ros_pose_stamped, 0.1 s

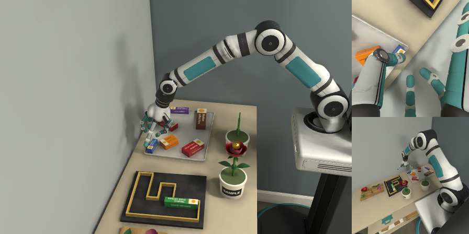R 757 77 157, 33 4 -94, 91 -29 31, 40, tips 0 -28 147, 111 -36 131, 16 23 146, -16 23 147, -111 -36 131. Base. Camera 383 1136 1001, 20 -80 -57, -97 -22 -3
pose: {position: {x: 0.7567, y: 0.0775, z: 0.1568}, orientation: {x: 0.789, y: 0.590, z: 0.148, w: 0.083}}
gripper: {position: 0.0397}
thumb: {thumb_x: 0.0000, thumb_y: -0.0278, thumb_z: 0.1466}
index: {index_x: 0.1114, index_y: -0.0362, index_z: 0.1306}
middle: {middle_x: 0.0162, middle_y: 0.0225, middle_z: 0.1463}
ring: {ring_x: -0.0164, ring_y: 0.0228, ring_z: 0.1467}
little: {little_x: -0.1113, little_y: -0.0363, little_z: 0.1306}
base: {forward: 0.0000, left: 0.0000, turn_left: 0.000}

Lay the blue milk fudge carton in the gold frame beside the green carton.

pose: {position: {x: 0.7705, y: 0.0516, z: 0.1513}, orientation: {x: 0.770, y: 0.630, z: 0.082, w: 0.057}}
gripper: {position: 0.0399}
thumb: {thumb_x: 0.0000, thumb_y: -0.0275, thumb_z: 0.1466}
index: {index_x: 0.1135, index_y: -0.0369, index_z: 0.1284}
middle: {middle_x: 0.0162, middle_y: 0.0226, middle_z: 0.1463}
ring: {ring_x: -0.0164, ring_y: 0.0229, ring_z: 0.1467}
little: {little_x: -0.1134, little_y: -0.0370, little_z: 0.1284}
base: {forward: 0.0000, left: 0.0001, turn_left: 0.000}
